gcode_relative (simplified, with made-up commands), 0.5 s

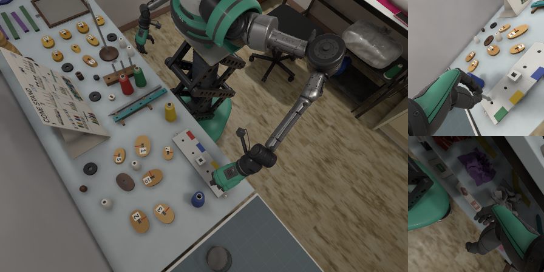R 114 -367 624, -34 -8 -94, 91 25 -35, 60, tips 15 9 124, 21 84 125, 4 85 125, -12 85 122, -28 86 109. L 354 553 884, 0 -1 -100, -96 27 0, 0, tips 16 -38 125, 24 -52 125, 7 -55 126, -10 -41 59, -21 -41 53. Base. Camera 566 634 1698, -30 -28 -91, -79 61 7

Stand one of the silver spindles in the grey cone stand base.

T1 G91 G1 X0.0 Y0.0 Z0.0 A0.0 B0.0 C0.0 S60.1
T2 G91 G1 X-1.4 Y3.1 Z-4.8 A-0.5 B0.0 C0.1 S0.0
